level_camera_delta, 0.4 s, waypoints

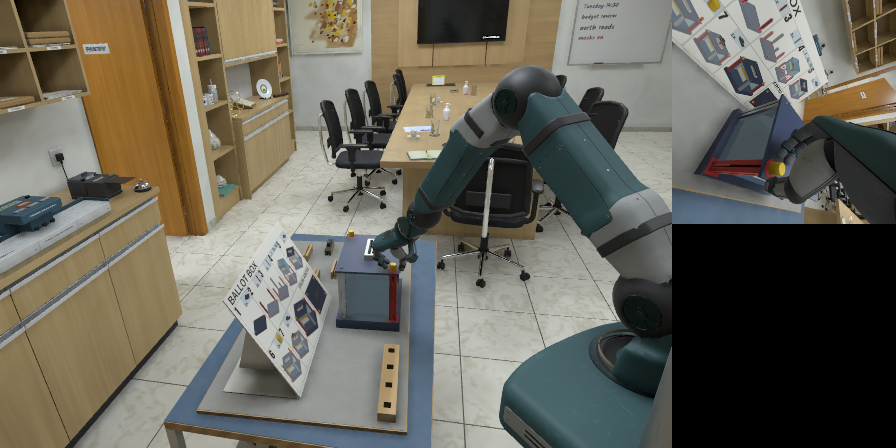R 125 589 1030, 23 91 33, -85 3 53, 30, tips 15 24 124, 21 68 125, 4 70 125. Base. Camera 807, -2 41 91, 100 4 0

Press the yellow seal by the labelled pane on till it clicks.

R500481500499501501501t500499500i500502500m500500500 B500500500
